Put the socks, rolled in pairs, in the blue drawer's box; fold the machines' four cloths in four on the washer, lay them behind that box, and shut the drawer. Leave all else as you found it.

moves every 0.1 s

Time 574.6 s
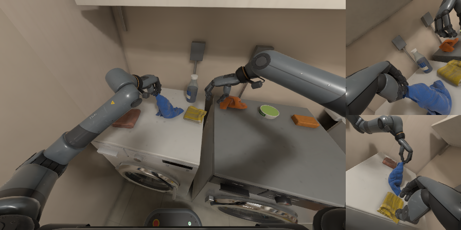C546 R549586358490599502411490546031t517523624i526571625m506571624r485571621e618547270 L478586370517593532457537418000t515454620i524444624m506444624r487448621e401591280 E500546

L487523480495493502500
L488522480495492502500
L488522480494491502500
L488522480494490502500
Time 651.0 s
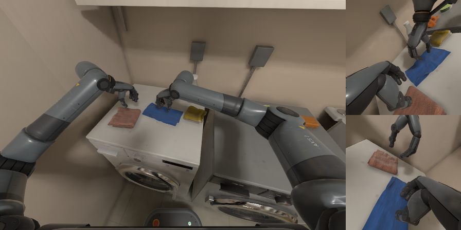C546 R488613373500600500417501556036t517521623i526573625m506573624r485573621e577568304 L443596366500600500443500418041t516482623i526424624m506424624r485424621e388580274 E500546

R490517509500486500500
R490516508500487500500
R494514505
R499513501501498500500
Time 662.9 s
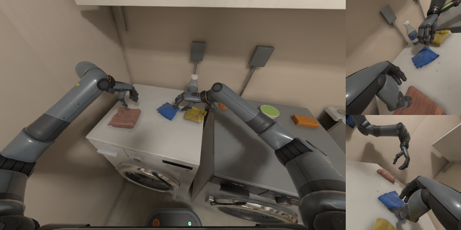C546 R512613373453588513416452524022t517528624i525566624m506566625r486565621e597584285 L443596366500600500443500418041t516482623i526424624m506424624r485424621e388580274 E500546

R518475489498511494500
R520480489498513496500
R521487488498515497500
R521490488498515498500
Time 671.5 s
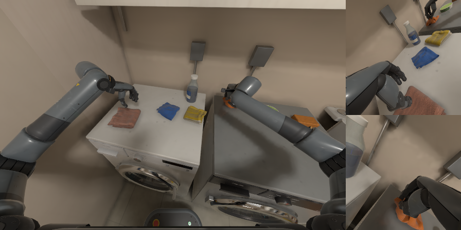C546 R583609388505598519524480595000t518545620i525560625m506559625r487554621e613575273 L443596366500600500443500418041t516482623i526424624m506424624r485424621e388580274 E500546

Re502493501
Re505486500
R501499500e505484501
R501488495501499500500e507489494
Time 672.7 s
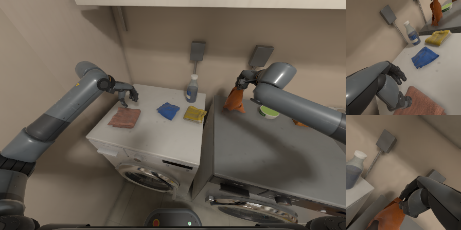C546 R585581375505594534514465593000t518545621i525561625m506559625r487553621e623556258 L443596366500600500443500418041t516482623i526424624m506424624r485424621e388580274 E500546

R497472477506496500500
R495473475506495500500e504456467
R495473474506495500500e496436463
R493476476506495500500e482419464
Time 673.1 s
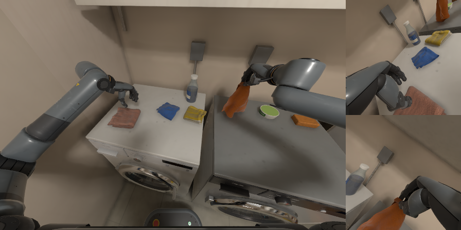C546 R583569365502590544507456590000t518545621i525561625m506559625r487553621e625536243 L443596366500600500443500418041t516482623i526424624m506424624r485424621e388581274 E500546

R491480478505495500500
R494480479505496500500
R495477477505495500500
R496475474506495500500
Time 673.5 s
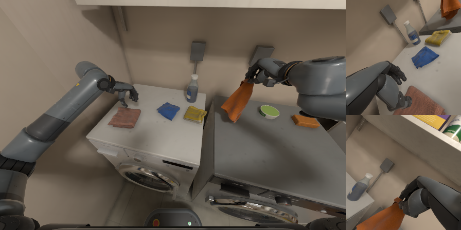C546 R580559355499586551500449586000t518545621i525561625m506559625r487553621e614511229 L443596366500600500443500418041t516482623i526424624m506424624r485424621e388580274 E500546

R496474473506495500500
R494474474506494501500
R490475475506494501500
R486478477507493500500
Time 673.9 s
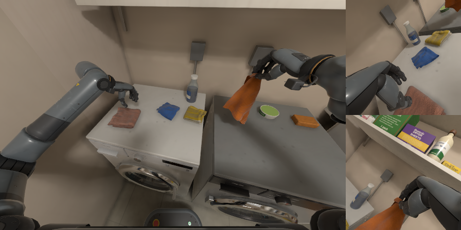C546 R576548344494581559493441580000t518545621i525561625m506559625r487553621e609510214 L443596366500600500443500418041t516482623i526424624m506424624r485424621e388580274 E500546

R481481479507491501500
R476483481506490501500
R471484482506489502500
R469486483506489502500
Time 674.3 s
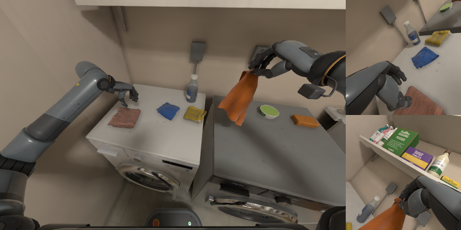C546 R564540335483574565482433572000t518545621i525561625m506559625r487553621e609517205 L443596366500600500443500418041t516482623i526424624m506424624r485424621e388580274 E500546

R468487483506489502500
R468488484506489502500
R469489487505489502500
R468491490504490501500
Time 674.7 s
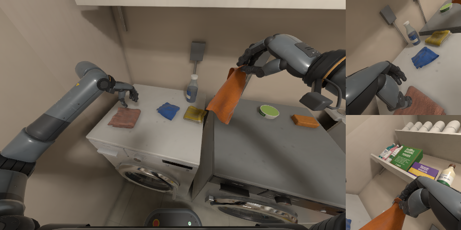C546 R550535329471568567474427562000t518545621i525561625m506559625r487553621e613524205 L443596366500600500443500418041t516482623i526424624m506424624r485424621e388580274 E500546

R467494495503491501500
R467497500502493501500
R467499504501494500500
R466501505500494500500
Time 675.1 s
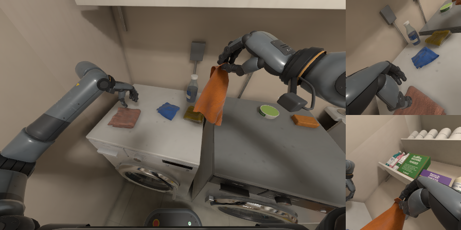C546 R535534329464566566467425558000t518545621i525561625m506559625r487553621e615520213 L443596366500600500443500418041t516482623i526424624m506424624r485424621e388580274 E500546

R466501505500495500500
R467501505500495500500
R470501505500495500500
R473501505500496501500
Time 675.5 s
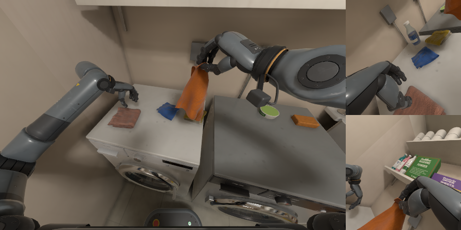C546 R521534332459567562463425556000t518545621i525561625m506559625r487553621e614511226 L443596366500600500443500418041t516482623i526424624m506424624r485424621e388580274 E500546

R482501503
R492500501501499500500
R498499499501499500500
hold
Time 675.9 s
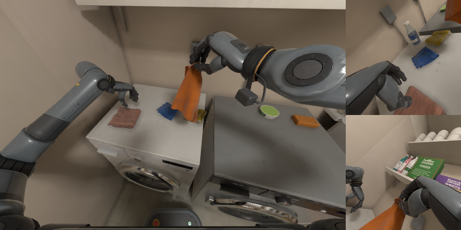C546 R518534332458566562463425555000t518545621i525561625m506559625r487553621e613510231 L443596366500600500443500418041t516482623i526424624m506424624r485424621e388580274 E500546

hold
hold
hold
hold
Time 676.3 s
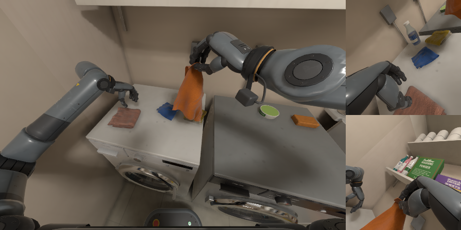C546 R518534332458566562463425555000t518545621i525561625m506559625r487553621e613510231 L443596366500600500443500418041t516482623i526424624m506424624r485424621e388580274 E500546

hold
hold
hold
hold
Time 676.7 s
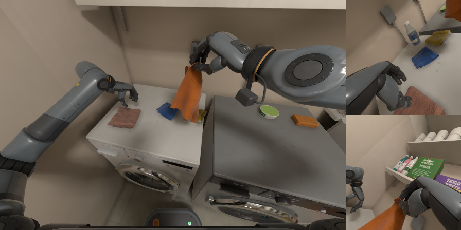C546 R517534332458566562463425555000t518545621i525561625m506559625r487553621e613510231 L443596366500600500443500418041t516482623i526424624m506424624r485424621e388580274 E500546

hold
hold
hold
hold
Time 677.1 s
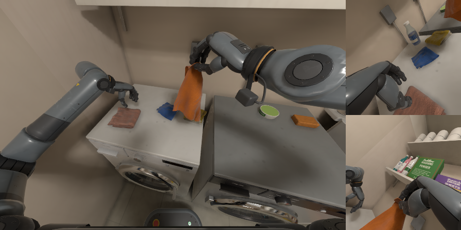C546 R517534332458566562463425555000t518545621i525561625m506559625r487553621e613510231 L443596366500600500443500418041t516482623i526424624m506424624r485424621e388580274 E500546

hold
hold
hold
hold
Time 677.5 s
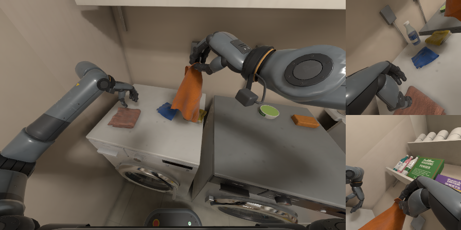C546 R517534332458566562463425555000t518545621i525561625m506559625r487553621e613510231 L443596366500600500443500418041t516482623i526424624m506424624r485424621e388580274 E500546

hold
hold
hold
hold
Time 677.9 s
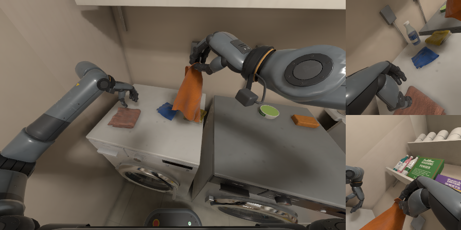C546 R518534332458566562463425555000t518545621i525561625m506559625r487553621e613510231 L443596366500600500443500418041t516482623i526424624m506424624r485424621e388580274 E500546

hold
hold
hold
hold
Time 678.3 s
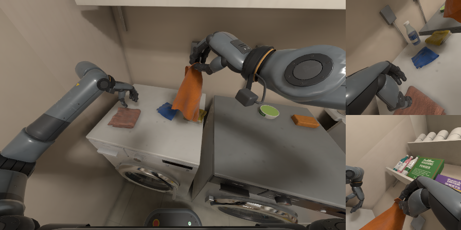C546 R518534332458566562463425555000t518545621i525561625m506559625r487553621e613510231 L443596366500600500443500418041t516482623i526424624m506424624r485424621e388580274 E500546

hold
hold
hold
hold
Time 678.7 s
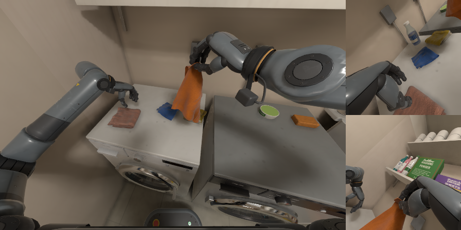C546 R517534332458566562463425555000t518545621i525561625m506559625r487553621e613510231 L443596366500600500443500418041t516482623i526424624m506424624r485424621e388580274 E500546

hold
hold
hold
hold
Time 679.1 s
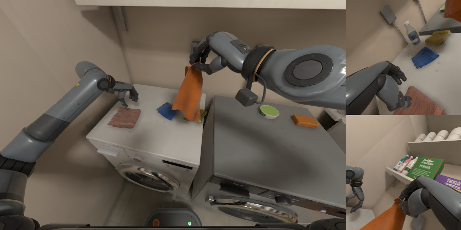C546 R517534332458566562463425555000t518545621i525561625m506559625r487553621e613510231 L443596366500600500443500418041t516482623i526424624m506424624r485424621e388580274 E500546

hold
hold
hold
hold
hold
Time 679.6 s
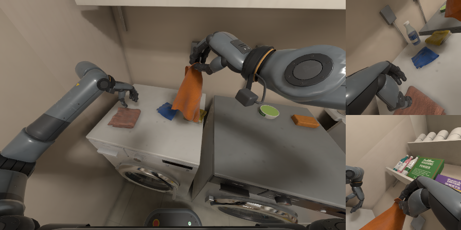C546 R517534332458566562463425555000t518545621i525561625m506559625r487553621e613510231 L443596366500600500443500418041t516482623i526424624m506424624r485424621e388580274 E500546

hold
hold
hold
R499500503500502500500 L507494498497497495500t501505500i500495500m500495500r500495500
R498501506500505499500 L513488495495494490500
